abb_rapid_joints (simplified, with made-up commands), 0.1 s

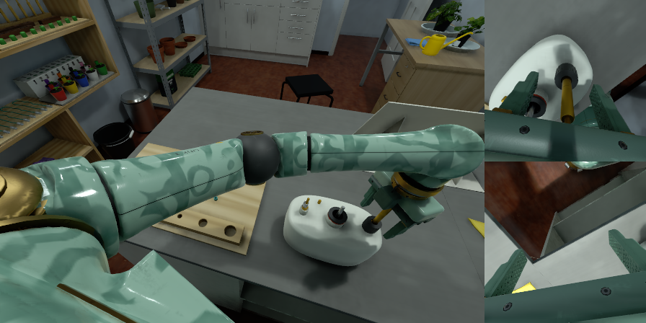R joints 87 78 -90 144 -132 104 -146, 305 -290 189, 0 0 -100, 0 100 0, 110. L joints 76 -8 -68 65 103 -126 -110, 499 -77 169, 1 0 -100, -65 -76 0, 69. Torso joints 312. Base. Head 35 47. Camera 141 45 597, 56 39 -74, 57 -82 0
T_ROB_R: MoveAbsJ [87.2,77.8,-89.6,143.8,-132.2,103.7,-146.2], v10, fine, tool0;
T_ROB_R: g_MoveTo 110.0;
T_ROB_L: MoveAbsJ [75.8,-7.8,-68.3,65.4,103.4,-126.5,-110.1], v10, fine, tool0;
T_ROB_L: g_MoveTo 69.4;
Set_torso [312.1];
Set_base [0.0,0.0,0.0];
Set_head [34.9,47.3];

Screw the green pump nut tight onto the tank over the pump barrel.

T_ROB_R: MoveAbsJ [87.1,77.8,-89.7,143.7,-132.2,103.6,-146.2], v10, fine, tool0;
T_ROB_L: MoveAbsJ [80.9,-7.5,-68.0,66.9,111.5,-131.2,-105.0], v300, fine, tool0;
